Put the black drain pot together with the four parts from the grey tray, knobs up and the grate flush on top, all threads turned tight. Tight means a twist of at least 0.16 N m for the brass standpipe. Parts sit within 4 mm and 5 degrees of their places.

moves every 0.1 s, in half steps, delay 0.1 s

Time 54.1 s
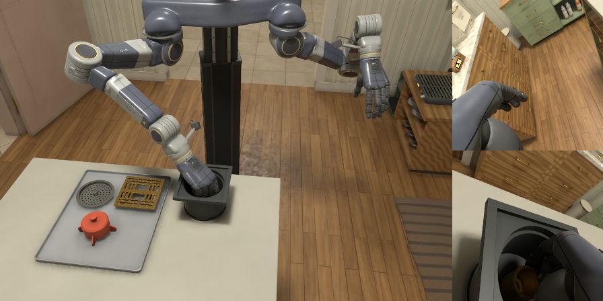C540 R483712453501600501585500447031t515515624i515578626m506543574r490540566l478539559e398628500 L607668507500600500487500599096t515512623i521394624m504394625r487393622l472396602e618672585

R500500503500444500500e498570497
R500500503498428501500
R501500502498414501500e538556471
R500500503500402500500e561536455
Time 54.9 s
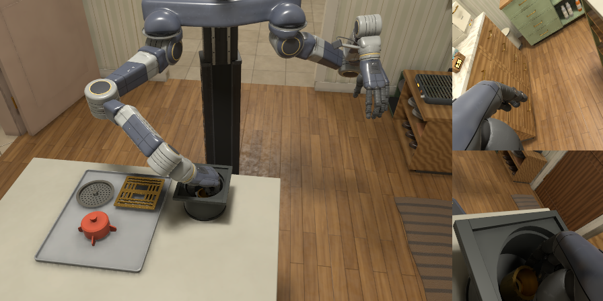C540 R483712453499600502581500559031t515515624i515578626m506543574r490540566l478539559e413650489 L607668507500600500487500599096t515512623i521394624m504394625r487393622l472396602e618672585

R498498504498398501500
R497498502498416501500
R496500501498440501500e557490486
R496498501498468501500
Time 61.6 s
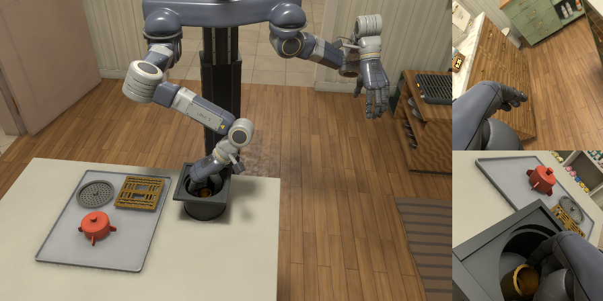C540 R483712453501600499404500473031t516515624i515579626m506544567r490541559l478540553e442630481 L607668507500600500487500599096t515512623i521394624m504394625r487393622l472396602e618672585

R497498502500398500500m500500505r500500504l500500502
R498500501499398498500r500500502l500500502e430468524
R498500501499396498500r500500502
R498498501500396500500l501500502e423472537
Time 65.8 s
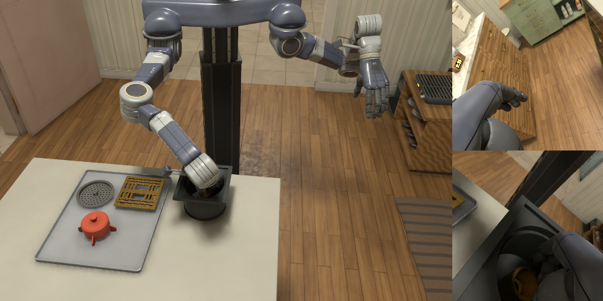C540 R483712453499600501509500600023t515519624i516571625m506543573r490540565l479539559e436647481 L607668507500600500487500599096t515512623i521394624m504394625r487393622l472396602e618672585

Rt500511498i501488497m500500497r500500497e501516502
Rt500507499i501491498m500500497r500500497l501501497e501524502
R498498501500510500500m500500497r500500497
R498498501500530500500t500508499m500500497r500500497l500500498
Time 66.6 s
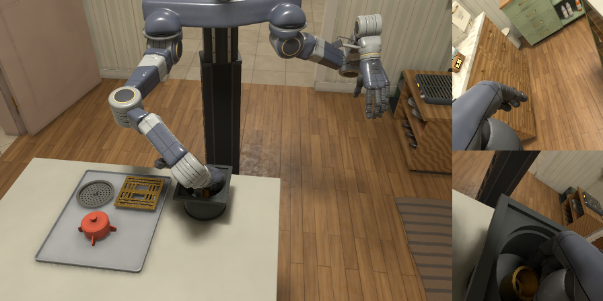C540 R483712453498600501547500588023t515519624i515571625m506543565r490541558l479540553e426652484 L607668507500600500487500599096t515512623i521394624m504394625r487393622l472396602e618672585

R496498501500606500500t502513498i502487498r499501498l500501499
R498498501500606500500t502515498i502485497m500501499l500501499
R498500501500602500500t502516497i502482496m500501499r499501499e421504559
R497500502500596500500t503518496i502481495r500502499l500501500
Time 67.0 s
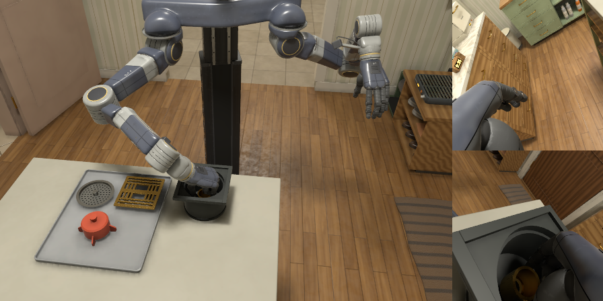C540 R483712452499600501596501528023t514520624i515571625m506544563r490542556l478541551e405657495 L607668507500600500487500599096t515512623i521394624m504394625r487393622l472396602e618672585

R497500502500590500500t503519496i502480495e451466535
R497500502500578500500
R497500502500568500500
R498500504498564501500e493438498
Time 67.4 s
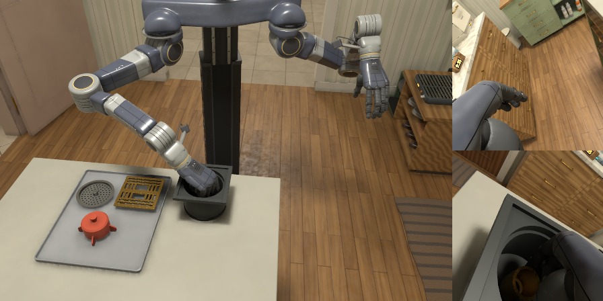C540 R483712452501600502593500462023t514520624i515571625m506545563r490543556l478542551e394651503 L607668507500600500487500599096t515512623i521394624m504394625r487393622l472396602e618672585

R496500505498562501500
R498500504501562502500
R498500504501564502500
R498500504500570503500
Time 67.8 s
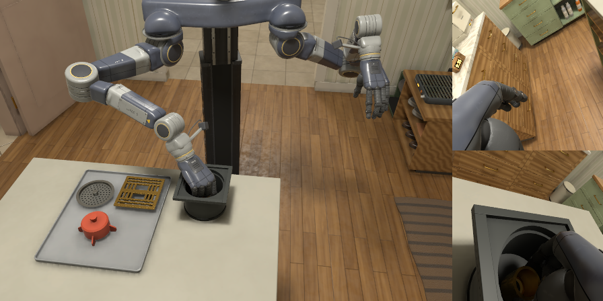C540 R483712452502600502565500424023t514521624i514571626m506545563r490543556l478542551e394643502 L607668507500600500487500599096t515512623i521394624m504394625r487393622l472396602e618672585

R498500504500586503500
R498500504500598503500e566538451
R498500504500604503500e585532444
R499500506500606503500e597532445
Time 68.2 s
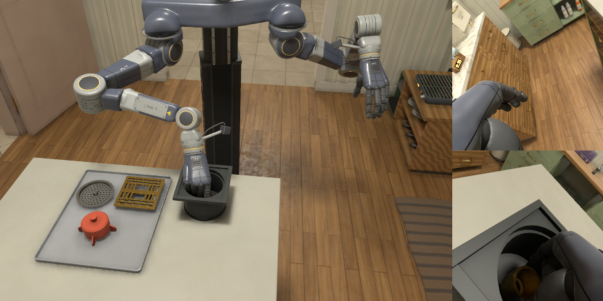C540 R483712452502600500509500400023t514521624i514572626m506545563r490543556l478542551e402650496 L607668507500600500487500599096t515512623i521394624m504394625r487393622l472396602e618672585

R499500506501606502500e603534453
R499502506502606503500e602516459
R499502506502606503500e600476460
R499502506502606503500e593452466
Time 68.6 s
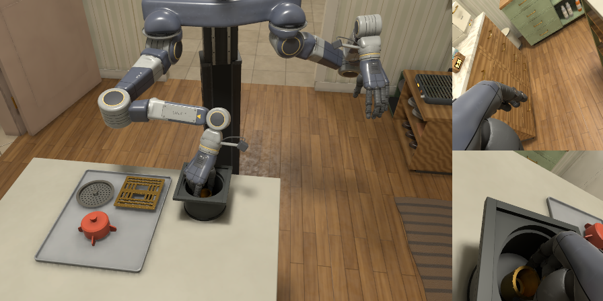C540 R483712452503600499435501424023t514521624i514572626m506545563r490543556l478542551e422656486 L607668507500600500487500599096t515512623i521394624m504394625r487393622l472396602e618672585

R501500504502606503500e589442474
R501500504502598503500e572448485
R501500504501578502500e552462492
R501500504503552500500e535474496
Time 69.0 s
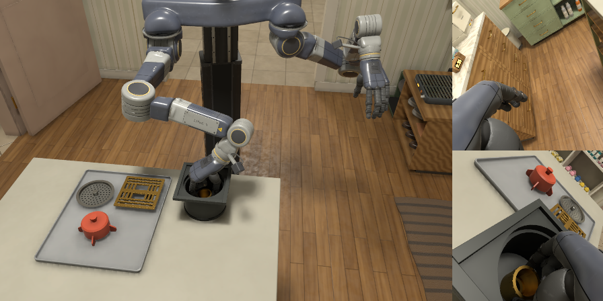C540 R483712452500600498400500491023t515521624i514572626m506545563r490543556l478542551e439645480 L607668507500600500487500599096t515512623i521394624m504394625r487393622l472396602e618672585

R501500504502524499500
hold
hold
hold
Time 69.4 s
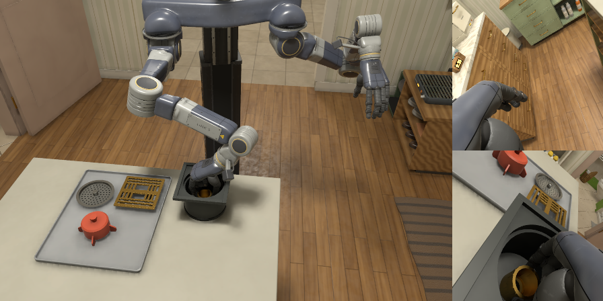C540 R483712453500600498401500515023t515521624i514571626m506545563r490543556l478542551e443641480 L607668507500600500487500599096t515512623i521394624m504394625r487393622l472396602e618672585

R501500502501496502500t501511498i502487497e507494499
R501500502501494502500t500502500i500498500e510488500
R500500503500490500500t500499500i500501500e504492499
R500500503502486499500t500497500i500502500e496496501
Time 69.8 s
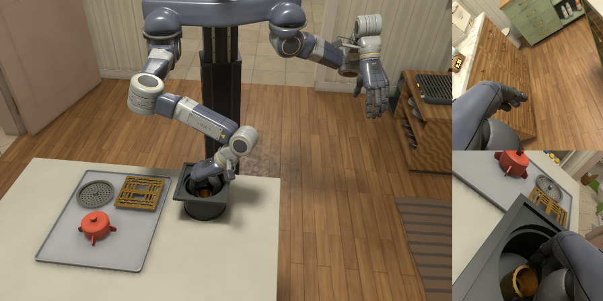C540 R483712453499600498401500512024t516520624i514573626m506545563r490543556l478542551e444640480 L607668507500600500487500599096t515512623i521394624m504394625r487393622l472396602e618672585

R500500503502472499500t499496500i500502500
R498498501500452500500t499494500i500506500m500499502r500499501l500499501
R497498500498428501500t500497500i501505500m500499506r500499502l500500503e471466505
R496498501499408498500i501503499m500498507r500498506l501498505
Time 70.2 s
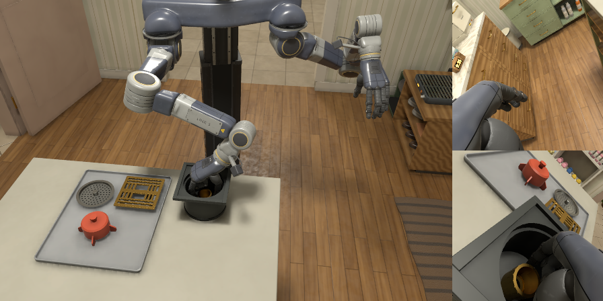C540 R483712453500600499401500484031t515515624i514578626m506544564r490543556l478541551e442638480 L607668507500600500487500599096t515512623i521394624m504394625r487393622l472396602e618672585

R497498502500398500500i501500500m500499507r500499504l500499503e446460512
R497498502500398500500i500499500m500500506r500498506l501498505
R497498502500398500500r500499505e430462524
R498500501499398498500l501499503
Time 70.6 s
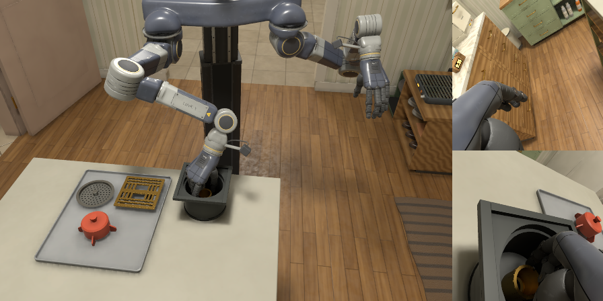C540 R483712453501600499440500420032t515515624i515579626m506543573r490540563l478539557e430630483 L607668507500600500487500599096t515512623i521394624m504394625r487393622l472396602e618672585

R498498501499398498500r500500502l500500502e417466539
R498498501500400500500r500500501
R498498501500408500500e438472541
R498498501500418497500e445490537
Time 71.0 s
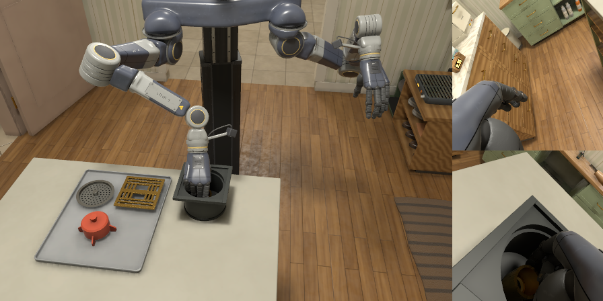C540 R483713453500600500512500401032t515515624i515579626m506543574r490540566l478539560e413623490 L607668507500600500487500599096t515512623i521394624m504394625r487393622l472396602e618672585

R497498500500428497500e449510532
R499500498500442497500e460516524
R499498498499452498500e474514515
R498498501500454500500m500500501e485508509
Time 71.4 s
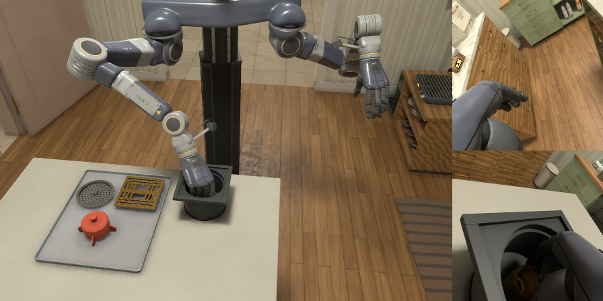C540 R483713453501600501558501419032t515515624i515579626m506543574r490540566l478539560e403622497 L607668507500600500487500599096t515512623i521394624m504394625r487393622l472396602e618672585

R498498501500454500500
R499500498499456498500e488520504
R500500500499454498500
R498500501500454500500
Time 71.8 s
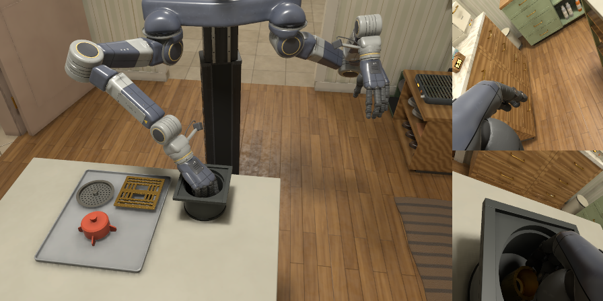C540 R483712452501600501582500442032t515515624i515579626m506543575r490540566l478539560e400624499 L607668507500600500487500599096t515512623i521394624m504394625r487393622l472396602e618672585

R498498501500452500500e487570503
R500498503500448500500
R500498503500432500500l501500500
R500500503498416501500e533560474
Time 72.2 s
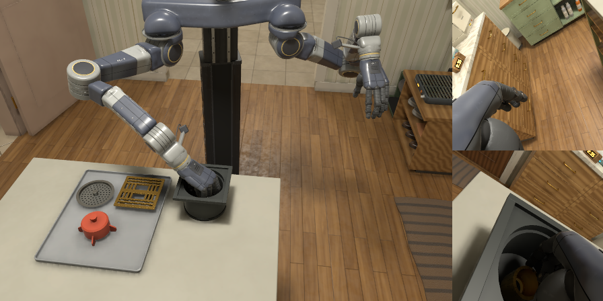C540 R483712453500600502597500477032t515515624i515579626m506543575r490540566l478539560e396640500 L607668507500600500487500599096t515512623i521394624m504394625r487393622l472396602e618672584

R498500501497404500500e555538460
R500500503500398500500
R500500503500396500500e591510444
R500500503500396500500
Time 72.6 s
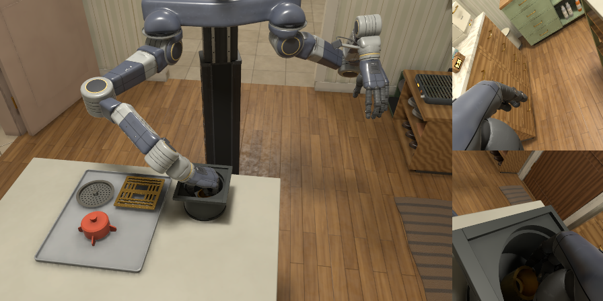C540 R483712453500600502588500547032t515515624i515579626m506543575r490540566l479539560e407650492 L607668507500600500487500599096t515512623i521394624m504394625r487393622l472396602e618672585

R500500503498396501500e607490452
R500500503498398501500
R498498501498414501500
R498498501500436503500l499500500e567486486
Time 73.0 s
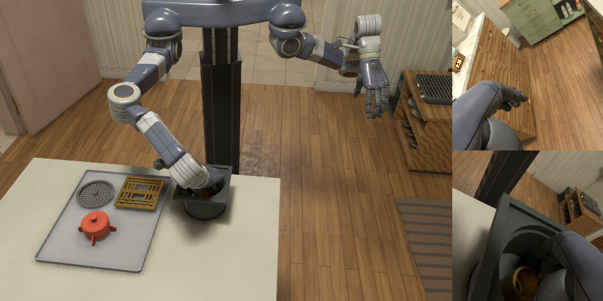C540 R483712453500600501532499595032t515515624i515579626m506543575r490540566l479539559e428649483 L607668507500600500487500599096t515512623i521394624m504394625r487393622l472396602e618672585

R498498501498464504500
hold
Rl500500501
hold
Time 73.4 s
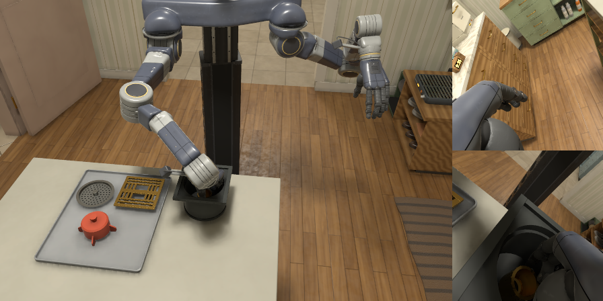C540 R483712453499600501510499599032t515515624i515579626m506543575r490540566l478539559e436647481 L607668507500600500487500599096t515512623i521394624m504394625r487393622l472396602e618672585

Rt499503500i500496500
Rt499505500i500495500
Ri500494500
Rt500504500i500494500
Rt500499500i500494500
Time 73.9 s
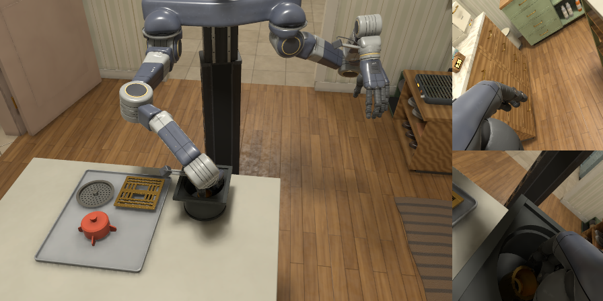C540 R483712453499600501510500599026t515518624i515575626m506543575r490540566l479539560e436647481 L607668507500600500487500599096t515512623i521394624m504394625r487393622l472396602e618672585

Rt500502500i500496500
Rt501510499i501490498m500500498r500500498l500501498
Rt501518496i502483495m500500497r500500497l501500497
Rt502521495i503480494m500500497l501501497
Rt501514497i502486497m500500497r500500497l501501497e503510500
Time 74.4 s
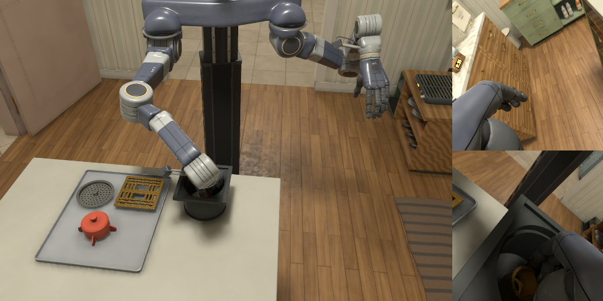C540 R483712453499600500510500599023t515520624i515571625m506544572r490540564l479539558e436647481 L607668507500600500487500599096t515512623i521394624m504394625r487393622l472396602e618672585

R497500502m500500497r500500497
Rm500500497r500500497l500500498e501522502
R497500502500510500500m500500497r500500497l500500498
R497500502500530500500t500511498i501488497m500500497l500500498
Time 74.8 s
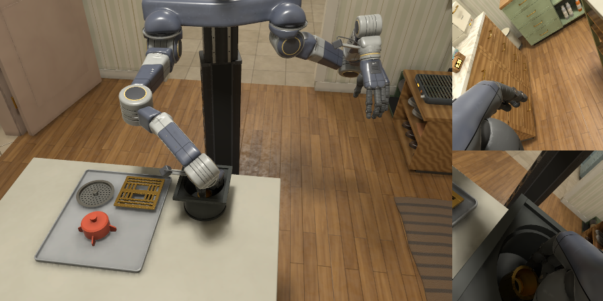C540 R483712453498600500511500599023t515520624i515571625m506544569r490540560l479540555e436650481 L607668507500600500487500599096t515512623i521394624m504394625r487393622l472396602e618672585

R498500501500556500500t501508499i501492498m500500497r500501497l500501498
R498500501500582500500m500500497l500501498
R497500502500596500500t502509499m500500497
R497500502500598500500t502510499i501491499m500501498r499501499l500501499
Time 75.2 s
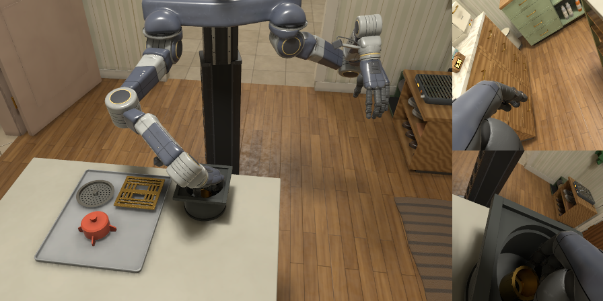C540 R483712453498600501556500583023t514519624i515571625m506544565r490541557l479541552e426654484 L607668507500600500487500599096t515512623i521394624m504394625r487393622l472396602e618672585

R497500502500600500500t503512498i501489498l500501499e410522550
R497500502500600500500t503514497i501487497m500501499
R497500502499600498500t504516497i502484496r500501499e423506555
R497500502499600498500t504518497i502482496
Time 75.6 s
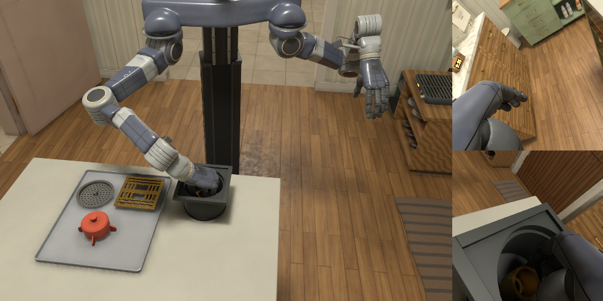C540 R483713452499600502597501522023t513520624i515571625m506545563r490542557l478542551e406659495 L607668507500600500487500599096t515512623i521394624m504394625r487393622l472396602e618672585

R498500504500594500500t504520496i502481495r500501499
R498500504500584500500e464466525
R498500504500576500500e477470516
R499500506500574500500e493514513
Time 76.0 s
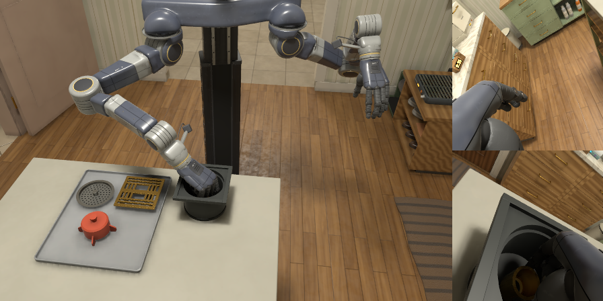C540 R483712452501600502590500456023t514521624i514572625m506545563r490543556l478542551e394655504 L607668507500600500487500599096t515512623i521394624m504394625r487393622l472396602e618672585

R499502506500574500500e505558514
R499502506501578502500
R498500504500586503500e533544484
R501500504500594503500
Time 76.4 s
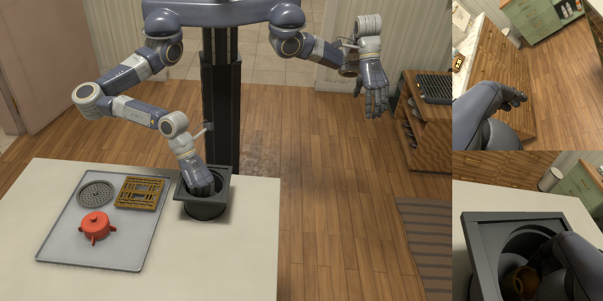C540 R483713452502600502552501414022t514521624i514572625m506545563r490543556l478542551e394662506 L607668507500600500487500599096t515512623i521394624m504394625r487393622l472396602e618672585

R501500504500598503500e565536457
R501500504500600503500
R501500504500600503500e596524448
R501500504500598503500
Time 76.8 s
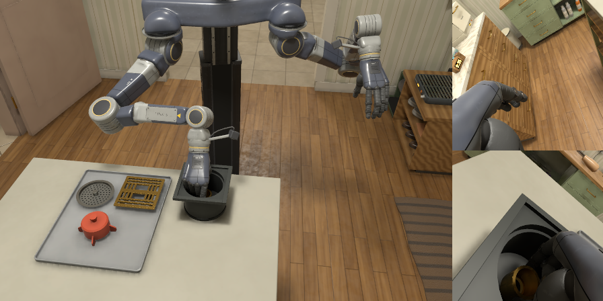C540 R483713452503600500481500402022t514521624i514572625m506545563r490543556l478542551e408670498 L607668507500600500487500599096t515512623i521394624m504394625r487393622l472396602e618672585

R500500503500592503500e594518465
R501502504502586503500e582488462
R501502504502574503500e560440453
R501500504501560502500e542420457
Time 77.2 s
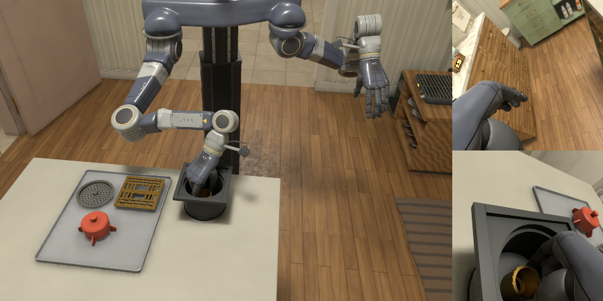C540 R483713453502600499424501435022t514521624i514572625m506545563r490543556l478542551e426672490 L607668507500600500487500599096t515512623i521394624m504394625r487393622l472396602e618672585

R500500503501552502500e538430468
R500500503501550502500e539440475
R500500503501550502500e536450482
R500500503500548500500e531464488
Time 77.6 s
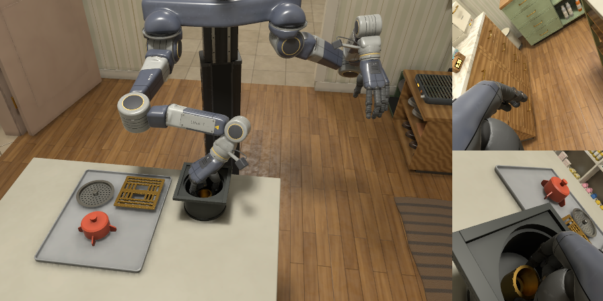C540 R483713452500600498405500470022t512522624i515572625m506545563r490543556l478542551e434657483 L607668507500600500487500599096t515512623i521394624m504394625r487393622l472396602e618672585

R500500503502544499500t507517496e527470492
R499500506502540499500e525476493
R501500504500536500500t510517496e522484496
R500498503500532500500e522488496
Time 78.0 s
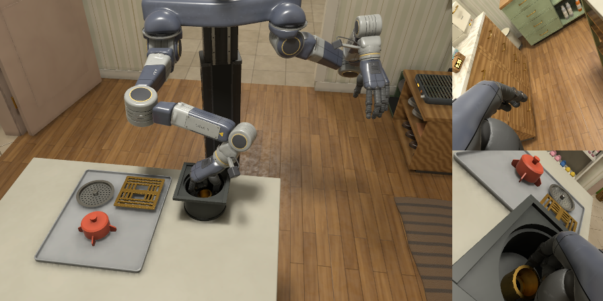C540 R483713453500600498400500501022t510522624i516572625m506545563r490543556l478542551e440650481 L607668507500600500487500599096t515512623i521394624m504394625r487393622l472396602e618672585

R500498503502522499500
hold
Rt511518496
hold
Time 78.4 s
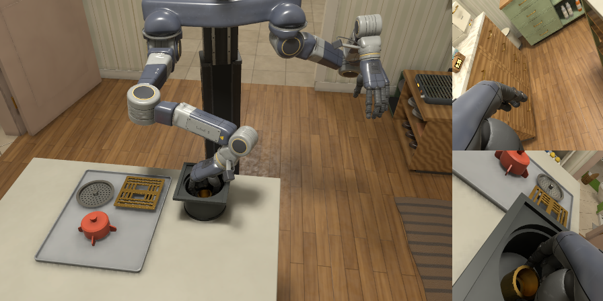C540 R483713453500600498401500513022t510522624i516572625m506545563r490543556l478542551e442648480 L607668507500600500487500599096t515512623i521394624m504394625r487393622l472396602e618672585

Rt511516497i501482496
Rt505507499i500492498
Rt500499500i500501500
Rt500498500i500502500
Rt500497500i500502500
Rt500496500i500503500
Rt501495500i499504500m500499504r500498502l500499501
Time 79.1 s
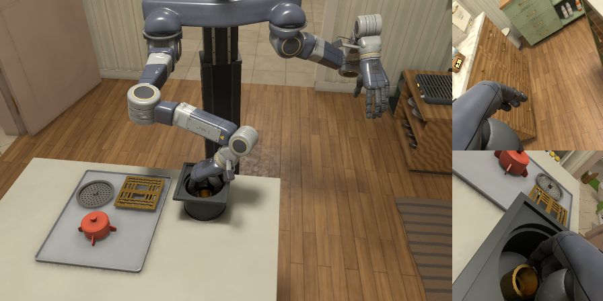C540 R483713453500600499401500513026t510519624i516576626m506545563r490543556l478542551e442649480 L607668507500600500487500599096t515512623i521394624m504394625r487393622l472396602e618672585

Rt503496501m500498507r500498506l501498505
Ri499501500m500499508r500500505l500498504
Rt503499501m500500506r500500503l501498504
Rt502500500m500501504r500500502l501498503
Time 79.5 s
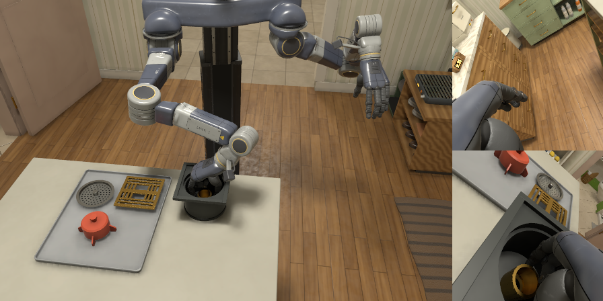C540 R483713453500600499401500513032t513514625i515579626m506543570r490541561l478540555e442649480 L607668507500600500487500599096t515512623i521394624m504394625r487393622l472396602e618672585

Rm500500503r500500502l501499503
Rr500500502
Rr500500502l500500502
Rr500500502
R497500502r500500502l500501502
Rl500501502
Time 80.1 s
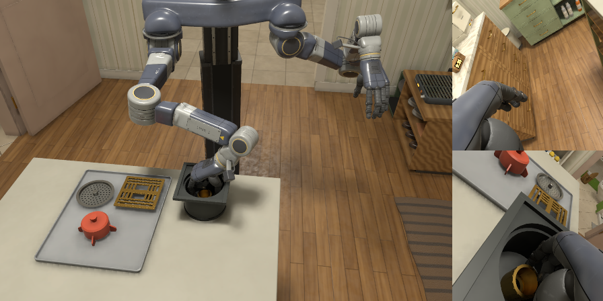C540 R483713453500600499401500514031t515515624i515579626m506543574r490541565l479538559e442649480 L607668507500600500487500599096t515512623i521394624m504394625r487393622l472396602e618672585

Rr500499501
R497500502
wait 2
R495498504 L497496502
R497488502e503484500 L497484502e502486499
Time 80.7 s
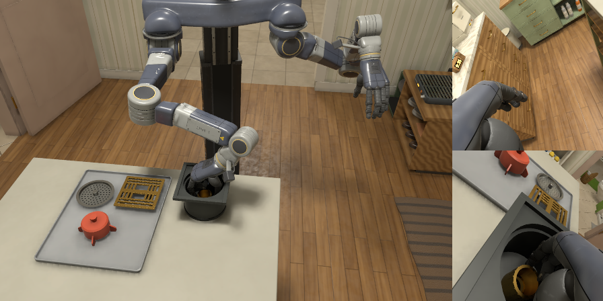C540 R483713452500600499401500514031t515515624i515579626m506543574r490540566l479539560e442649480 L607668507500600500487500599096t515512623i521394624m504394625r487393622l472396602e618672585

R497470502e503468500 L497468502e500468500
R498454504e503456500 L497456502e502456499
R498450504l500500499e502456499 L497452502e504454495
R498454501e503460500 L498452501e504456495
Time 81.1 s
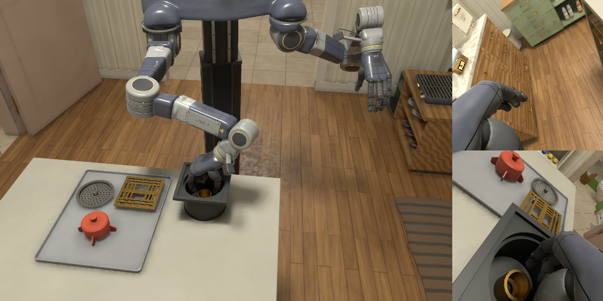C540 R483705453500600499401500513031t515515624i515579626m506543574r490540566l479539561e442642480 L607660507500600500487500599096t515512623i521394624m504394625r487393622l472396602e618666585

R497464500e503464500 L498462501e497464500
R497482500e504476499 L498480501e495480504
R497496502
hold
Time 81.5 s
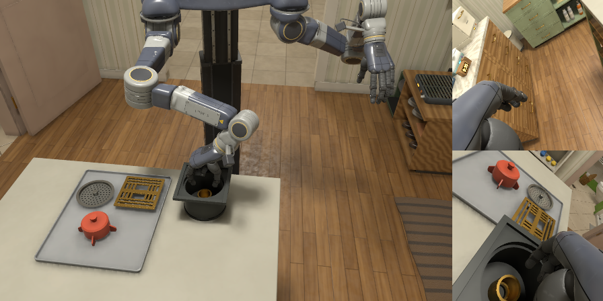C540 R483699452500600499401500514031t515515624i515579626m506543574r490540566l479539560e442635480 L607654507499600500487500599096t515512623i521394624m504394625r487393622l472396602e618658585

hold
hold
R498482501500498500500t501502500i500498500
R496466501500494500500t501505500i500495500e496468498
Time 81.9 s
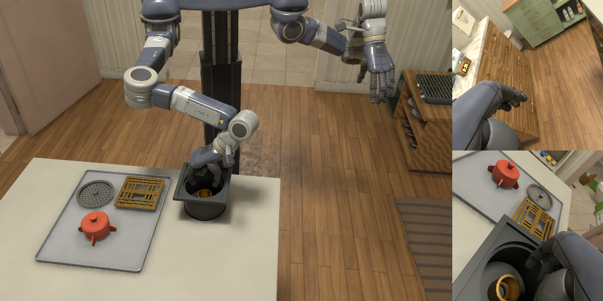C540 R483699453500600499401500513031t515515624i515579626m506543574r490540566l479539560e442635480 L607654507500600500487500599096t515512623i521394624m504394625r487393622l472396602e618659585

R483446498500486500500t500505500i500495500e486442498
R468436492500478500500t500505500i500495500e472420504 L497498502
R451454485500470500500t500504500i500496500e460416511
R438480482500464500500t500501500e452428517
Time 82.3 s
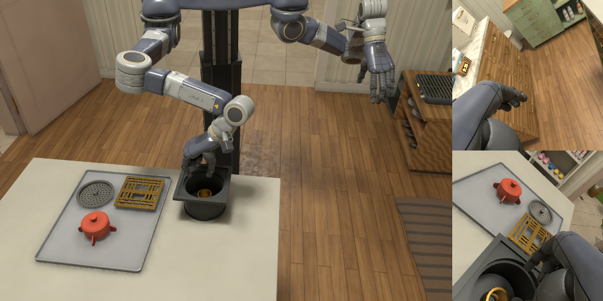C540 R478688451500600498400500500023t515520625i515573626m506543574r490540566l479539560e438623480 L607654507500600500487500599096t515512623i521394624m504394625r487393622l472396602e618658585

R431494480500462500500t501508498i501491498m500500499r500501499l500500499e446440522
R428500480501462502500t500503499i500496499m500500501r500501500l500499500e444460523
R430502478500464500500t501509498i501491498m500500499r500500498l500500499e438476525
R430502478500464500500t499498501i499504501m500500501r500500501l500500501e434486529
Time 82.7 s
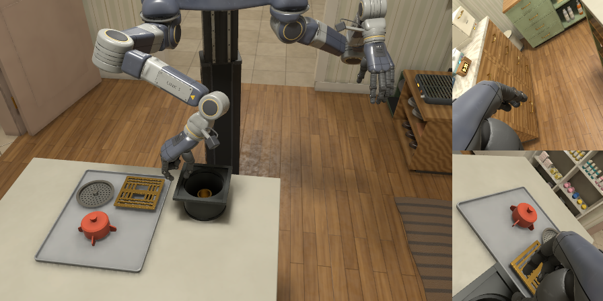C540 R464687446500600499404500472014t516526623i516566624m506543574r490541565l479539559e426610485 L607654507500600500487500599096t515512623i521394624m504394625r487393622l472396602e618659585

R430502478500462500500e429498532
R431502480498462501500e430498537
R431502480498464501500e431500541
R431502480500464500500e426520545
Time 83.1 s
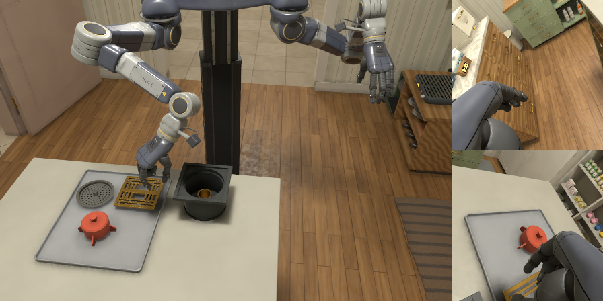C540 R449688441500600499416499446018t515524624i515570625m507543574r490540566l479539560e411608492 L607654507500600500487500599096t515512623i521394624m504394625r487393622l472396602e618659585

R431502480500462500500e419538553
R430502478500462500500e429532555
R430502478499464498500e443510557
R430502478499464498500e455502553
